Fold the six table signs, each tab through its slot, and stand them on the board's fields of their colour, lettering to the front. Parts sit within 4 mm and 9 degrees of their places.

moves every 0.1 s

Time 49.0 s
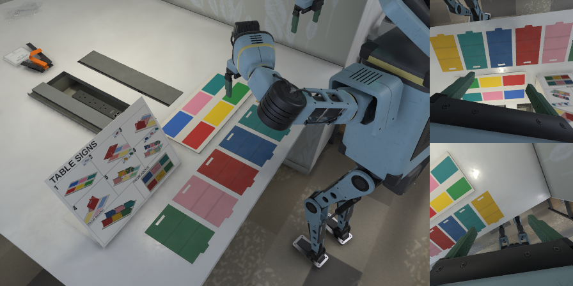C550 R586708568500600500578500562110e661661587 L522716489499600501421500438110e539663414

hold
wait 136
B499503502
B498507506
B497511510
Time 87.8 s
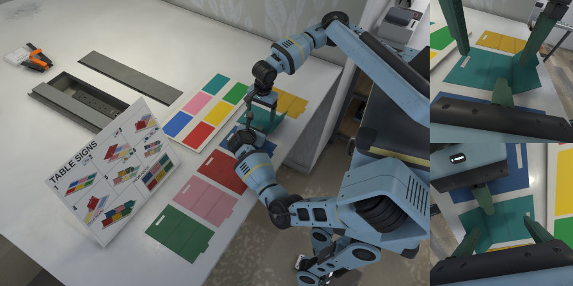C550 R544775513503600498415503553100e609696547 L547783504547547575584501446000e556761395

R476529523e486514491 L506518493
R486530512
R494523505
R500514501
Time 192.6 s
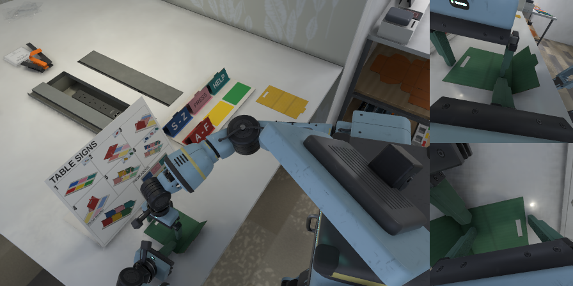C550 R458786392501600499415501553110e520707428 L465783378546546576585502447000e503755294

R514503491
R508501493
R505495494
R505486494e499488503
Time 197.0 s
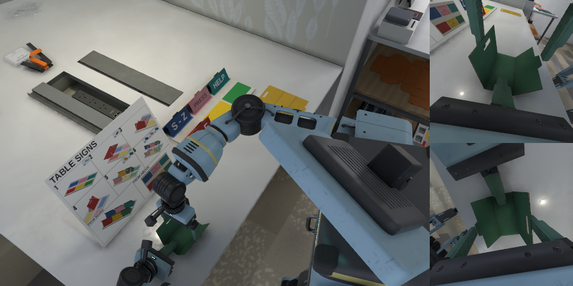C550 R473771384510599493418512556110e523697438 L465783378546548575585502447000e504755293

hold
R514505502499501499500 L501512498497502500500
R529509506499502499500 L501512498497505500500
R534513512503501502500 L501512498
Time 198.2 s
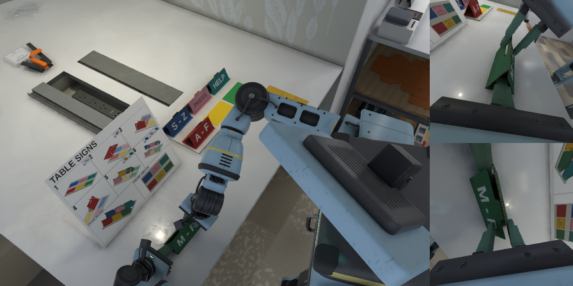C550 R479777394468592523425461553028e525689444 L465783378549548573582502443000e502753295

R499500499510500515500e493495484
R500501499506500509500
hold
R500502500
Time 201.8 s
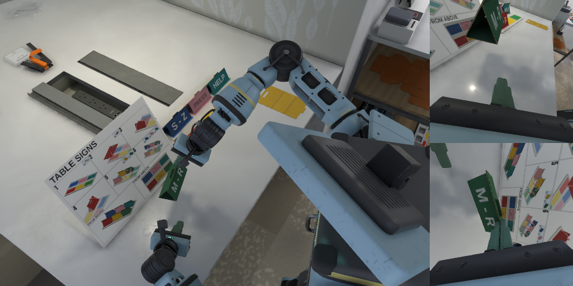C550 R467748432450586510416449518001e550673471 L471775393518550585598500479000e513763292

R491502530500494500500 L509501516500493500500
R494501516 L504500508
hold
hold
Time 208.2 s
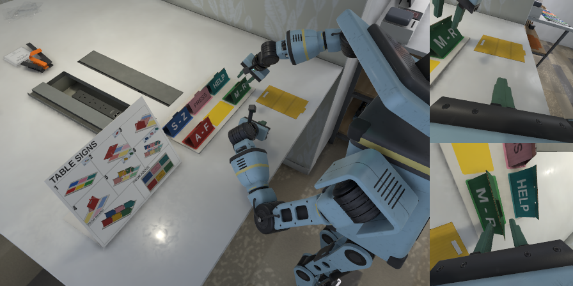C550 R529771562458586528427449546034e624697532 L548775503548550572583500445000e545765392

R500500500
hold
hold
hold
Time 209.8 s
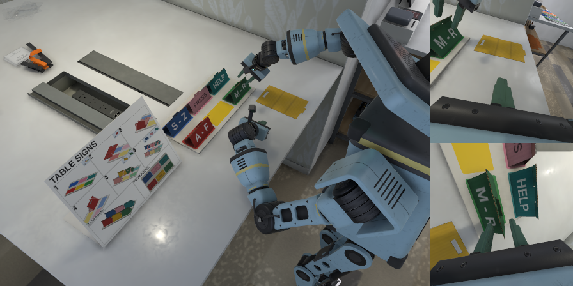C550 R530771563458586528427449546034e624697532 L548775503548550572583500445000e545765392

hold
hold
hold
hold
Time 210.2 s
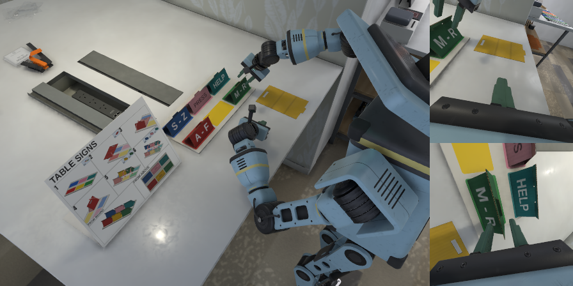C550 R530771563458586528427449546034e624697532 L548775503548550572583500445000e545765392

hold
hold
hold
hold
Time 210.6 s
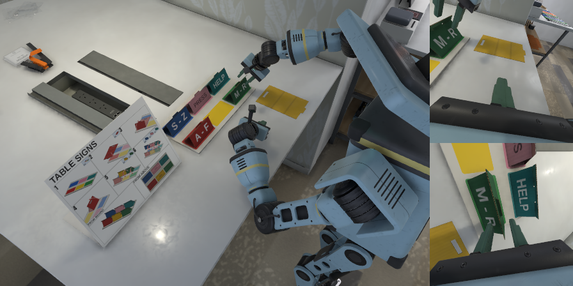C550 R530771563458586528427449546034e624697532 L548775503548550572583500445000e545765392

hold
hold
hold
hold
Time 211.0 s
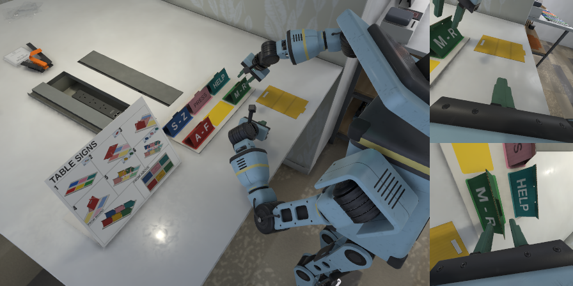C550 R530771563458586528427449546034e624697532 L548775503548550572583500445000e545765392

hold
hold
hold
hold
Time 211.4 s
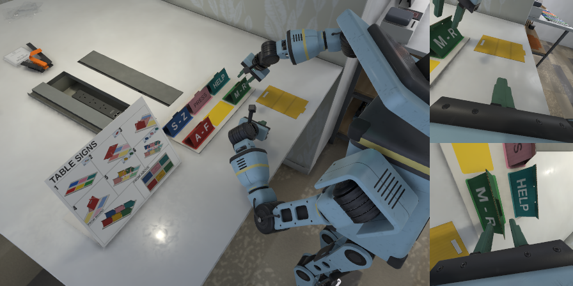C550 R530771563458586528427449546034e624697532 L548775503548550572583500445000e545765392

hold
hold
hold
hold
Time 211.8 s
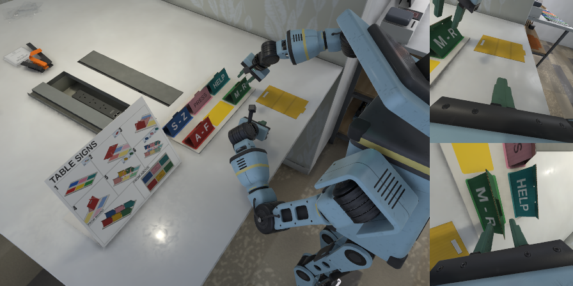C550 R530771563458586528427449546034e624697532 L548775503548550572583500445000e545765392

hold
hold
hold
hold
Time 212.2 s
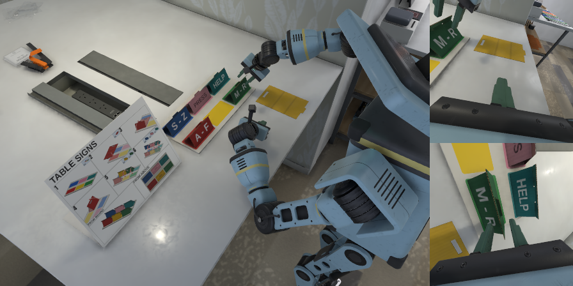C550 R530771563458586528427449546034e624697532 L548775503548550572583500445000e545765392

hold
hold
hold
hold
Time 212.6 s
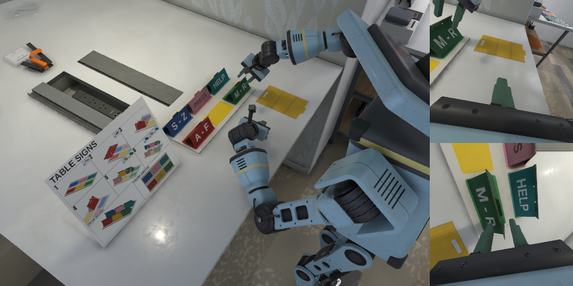C550 R530771563458586528427449546034e624697532 L548775503548550572583500445000e545765392

hold
hold
hold
hold
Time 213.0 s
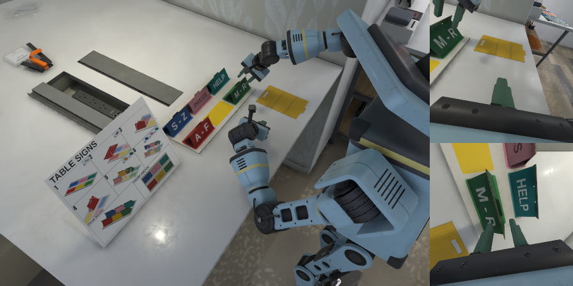C550 R530771563458586528427449546034e624697532 L548775503548550572583500445000e545765392

hold
hold
hold
hold
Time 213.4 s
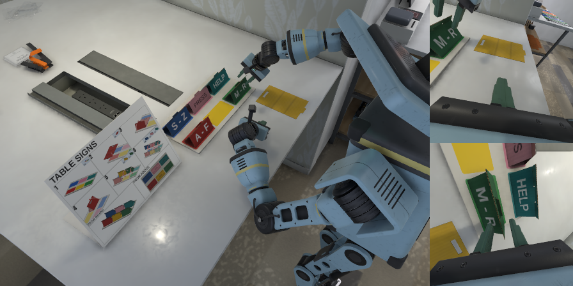C550 R530771563458586528427449546034e624697532 L548775503548550572583500445000e545765392

hold
hold
hold
hold
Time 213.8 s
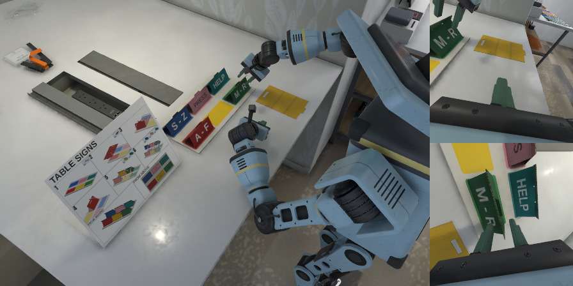C550 R530771563458586528427449546034e624697532 L548775503548550572583500445000e545765392

hold
hold
hold
hold
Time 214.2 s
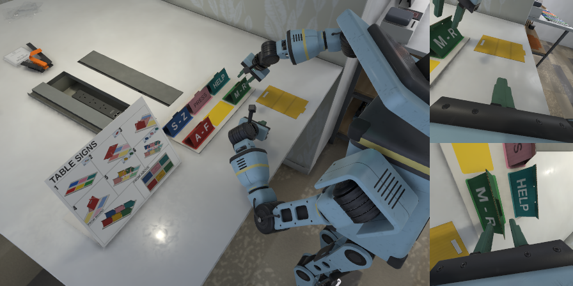C550 R530771563458586528427449546034e624697532 L548775503548550572583500445000e545765392

hold
hold
hold
hold
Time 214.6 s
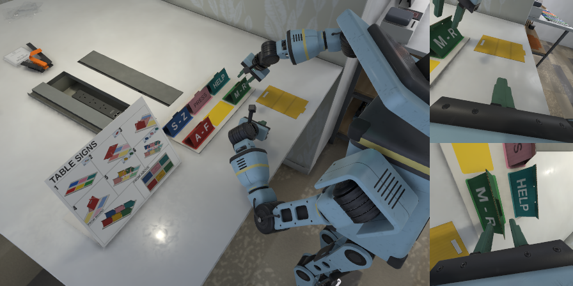C550 R530771563458586528427449546034e624697532 L548775503548550572583500445000e545765392

hold
hold
hold
hold
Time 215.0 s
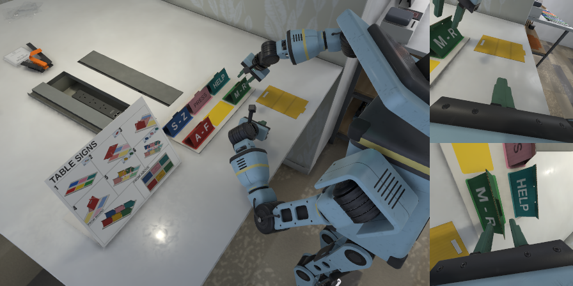C550 R530771563458586528427449546034e624697532 L548775503548550572583500445000e545765392

hold
hold
hold
hold
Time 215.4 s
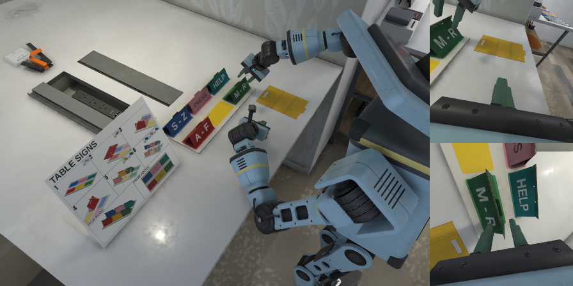C550 R530771563458586528427449546034e624697532 L548775503548550572583500445000e545765392

hold
hold
hold
hold
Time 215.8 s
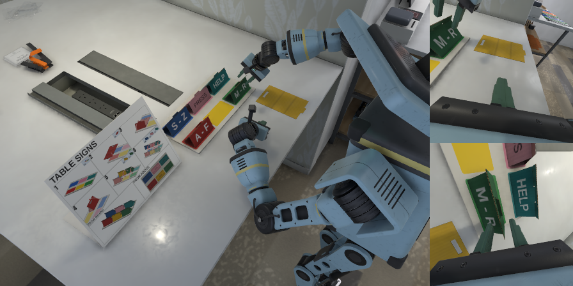C550 R530771563458586528427449546034e624697532 L548775503548550572583500445000e545765392

hold
hold
hold
hold
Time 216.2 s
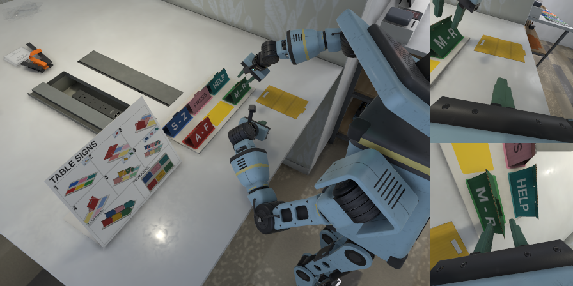C550 R530771563458586528427449546034e624697532 L548775503548550572583500445000e545765392

hold
hold
hold
hold
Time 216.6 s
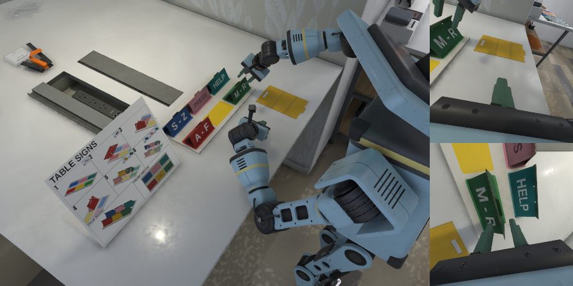C550 R530771563458586528427449546034e624697532 L548775503548550572583500445000e545765392

hold
hold
hold
hold
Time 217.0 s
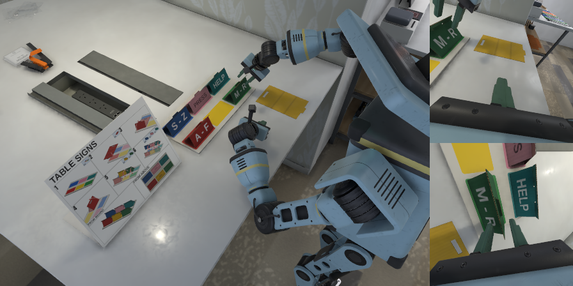C550 R530771563458586528427449546034e624697532 L548775503548550572583500445000e545765392

hold
hold
hold
hold
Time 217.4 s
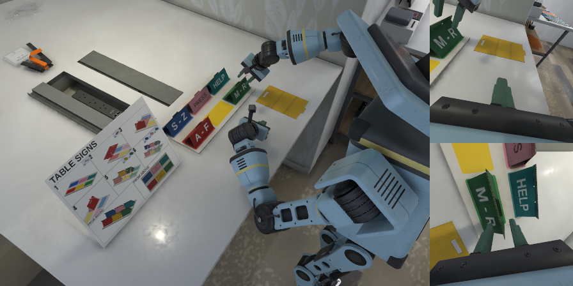C550 R530771563458586528427449546034e624697532 L548775503548550572583500445000e545765392

hold
hold
hold
hold
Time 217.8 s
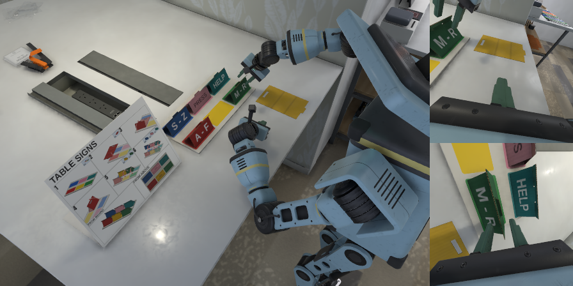C550 R530771563458586528427449546034e624697532 L548775503548550572583500445000e545765392

hold
hold
hold
hold
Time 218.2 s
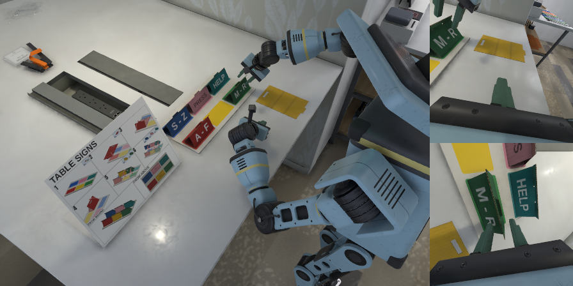C550 R530771563458586528427449546034e624697532 L548775503548550572583500445000e545765392

hold
hold
hold
hold
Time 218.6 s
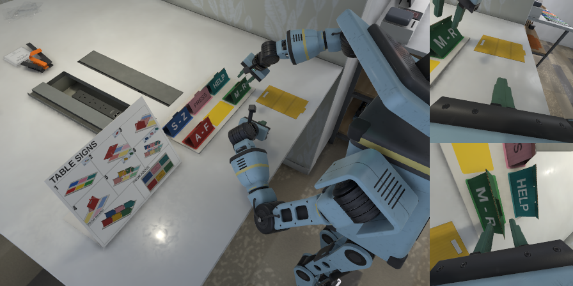C550 R530771563458586528427449546034e624697532 L548775503548550572583500445000e545765392

hold
hold
hold
hold
